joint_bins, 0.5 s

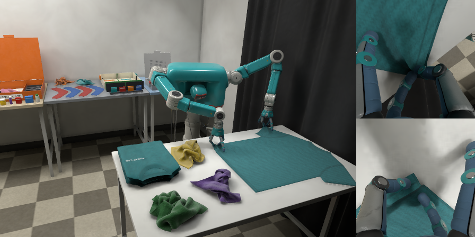R joints 80 -4 -83 64 77 -77 -25, 382 115 811, 1 0 -100, -33 95 0, 20, tips 0 -19 120, 89 0 115, 0 14 119, -89 0 115. L joints 12 124 -78 134 70 -21 140, 119 528 833, 0 -1 -100, 32 -95 1, 0, tips 0 6 121, 75 0 122, 0 -6 120, -76 0 122. Torso joints 452. Base. Camera 1864 -230 1615, -92 6 -39, 5 100 3

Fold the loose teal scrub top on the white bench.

128 128 128 128 128 128 128 27 128 138 125 125 128 131 128 113 123 131 128 131 128 128 128 128 128 128 128 0 128 128 128 128 128 128 128 128 128 128 128 128 128 128 128 128
